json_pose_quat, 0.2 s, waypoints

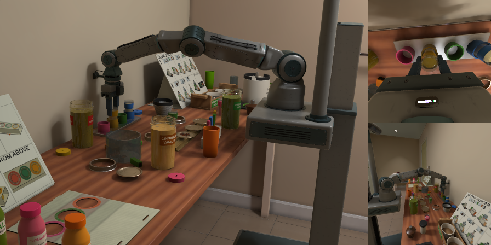R 752 140 78, 1 0 -100, -3 -100 0, 41. Base. Camera -125 1772 569, 31 -91 -28, -94 -33 3
{"arm": {"position": [0.752, 0.140, 0.078], "rotation": [0.000, 1.000, -0.017, 0.004], "gripper": 0.041}, "base": [0.000, 0.000, 0.000]}

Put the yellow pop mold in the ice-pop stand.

{"arm": {"position": [0.751, 0.139, 0.076], "rotation": [0.000, 1.000, -0.017, 0.003], "gripper": 0.037}}
